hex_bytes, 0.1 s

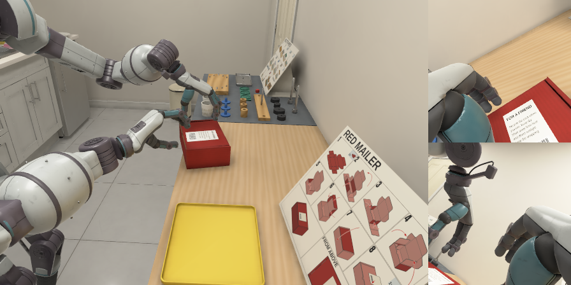R -102 430 860, 69 51 52, 40 -86 31, 50, tips 21 23 153, 30 93 155, 6 93 154. L -39 455 1056, 4 100 0, -98 4 -17, 88, tips 21 -3 154, 30 -113 155, 6 -111 155. Base. Camera 1460, 1 47 88, 100 -3 0

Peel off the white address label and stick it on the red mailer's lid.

80080080080080080094C8008008008008008008008008006E385F79D85C8028184178008008008008008007FC7F37FC800800800
